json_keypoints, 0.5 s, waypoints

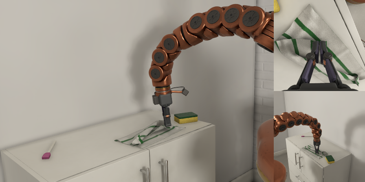R 365 516 38, 2 -10 -99, -97 -23 0, 2. Camera -960 518 449, 98 9 -20, 8 -100 -5
{"arm": {"points": [362.1, 528.2, 157.8, 375.6, 518.7, 38.5, 354.2, 513.6, 38.5]}}

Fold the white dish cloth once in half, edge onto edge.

{"arm": {"points": [380.1, 497.0, 155.7, 395.3, 491.6, 36.3, 378.4, 480.9, 36.3]}}
